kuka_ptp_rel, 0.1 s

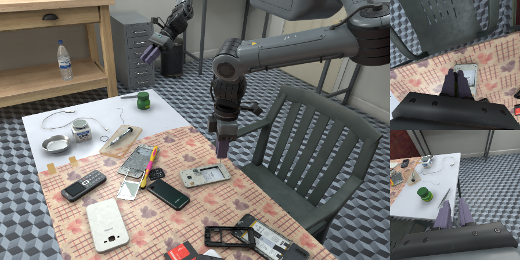R joints 56 78 -106 126 16 -31 -111, 454 -265 120, 77 28 -58, 35 -94 0, 22. L joints 72 58 -97 106 -71 -15 117, 410 314 52, 0 0 -100, 33 94 0, 10. Torso joints 409. Base. Camera 782 882 579, -37 -74 -56, -91 41 5

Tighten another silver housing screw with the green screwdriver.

L: PTP_REL {A1 -1.29, A2 0.06, A3 1.67, A4 -0.12, A5 -0.67, A6 -0.45, A7 12.47}
L: GRIP(0.0)
